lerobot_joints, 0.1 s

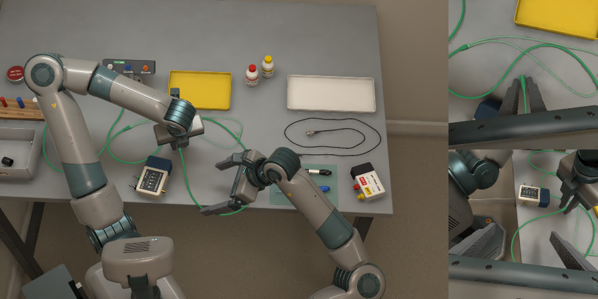R joints 93 1 -56 102 -62 85 -22, 352 187 96, -43 50 -76, 76 65 0, 128. L joints -5 127 25 137 115 -85 -52, 369 401 15, 8 28 -96, 96 -28 0, 19. Torso joints 353. Camera -59 -518 1634, 28 44 -85, 83 -55 -1
{"right_j1.pos": 93.1, "right_j2.pos": 1.5, "right_j3.pos": -56.4, "right_j4.pos": 101.6, "right_j5.pos": -62.0, "right_j6.pos": 84.5, "right_j7.pos": -22.3, "right_grip.pos": 100, "left_j1.pos": -4.7, "left_j2.pos": 127.0, "left_j3.pos": 25.0, "left_j4.pos": 137.5, "left_j5.pos": 114.5, "left_j6.pos": -84.6, "left_j7.pos": -51.6, "left_grip.pos": 15, "t1.pos": 353.3}

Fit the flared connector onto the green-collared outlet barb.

{"right_j1.pos": 93.1, "right_j2.pos": 1.5, "right_j3.pos": -56.4, "right_j4.pos": 101.5, "right_j5.pos": -62.0, "right_j6.pos": 84.6, "right_j7.pos": -22.3, "right_grip.pos": 100, "left_j1.pos": -4.8, "left_j2.pos": 127.2, "left_j3.pos": 24.9, "left_j4.pos": 137.7, "left_j5.pos": 114.2, "left_j6.pos": -84.5, "left_j7.pos": -51.1, "left_grip.pos": 0, "t1.pos": 353.2}
